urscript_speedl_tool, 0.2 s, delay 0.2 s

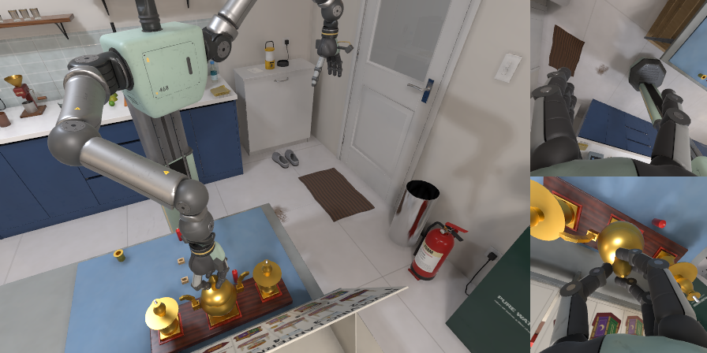R -171 701 414, 0 100 0, 62 0 79, 26, tips 0 -17 144, 23 5 146, 0 26 146, -23 -1 144. L 228 388 1106, 0 100 0, -68 0 -74, 126, tips 0 76 145, 23 -74 147, 0 -74 147, -23 -74 147. Base. Camera 906, -2 63 78, 100 3 0

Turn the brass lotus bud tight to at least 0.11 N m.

speedl(in_tool([0.009, 0.000, 0.000, 0.01, 0.00, 2.03]), a=5) # right
rq_move(232) # right
set_thumb([0.000, 0.000, 0.000]) # right
set_index([0.000, 0.000, 0.000]) # right
set_middle([0.000, 0.000, 0.000]) # right
set_ring([0.000, 0.000, 0.000]) # right
speedl(in_tool([0.000, 0.002, -0.001, 0.00, 0.00, 0.00]), a=5) # left
rq_move(0) # left
set_thumb([0.000, 0.000, 0.000]) # left
set_index([0.000, 0.000, 0.000]) # left
set_middle([0.000, 0.000, 0.000]) # left
set_ring([0.000, 0.000, 0.000]) # left
set_base([0.000, 0.000, 0.00])
